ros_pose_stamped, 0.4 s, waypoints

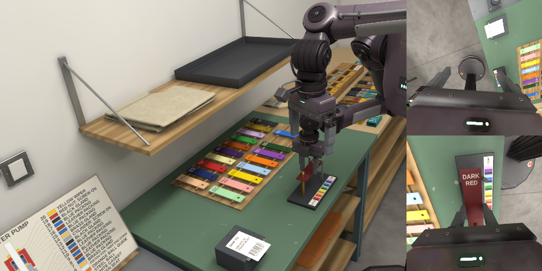R 266 -297 104, 0 0 -100, -43 91 0, 39. L 512 -6 446, 0 0 -100, 0 -100 0, 110. Base. Camera 1049 608 909, -34 -81 -47, -89 45 -13
right_pose: {position: {x: 0.2661, y: -0.2966, z: 0.1042}, orientation: {x: -0.218, y: 0.976, z: 0.001, w: 0.001}}
right_gripper: {position: 0.0388}
left_pose: {position: {x: 0.5116, y: -0.0062, z: 0.4464}, orientation: {x: -1.000, y: 0.001, z: 0.001, w: 0.001}}
left_gripper: {position: 0.1100}
base: {forward: 0.0000, left: 0.0000, turn_left: 0.000}

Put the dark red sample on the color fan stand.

right_pose: {position: {x: 0.2665, y: -0.2968, z: 0.0381}, orientation: {x: -0.218, y: 0.976, z: 0.000, w: 0.000}}
right_gripper: {position: 0.0291}
left_pose: {position: {x: 0.5115, y: -0.0059, z: 0.4464}, orientation: {x: -1.000, y: 0.000, z: 0.001, w: 0.001}}
base: {forward: 0.0001, left: 0.0001, turn_left: 0.000}
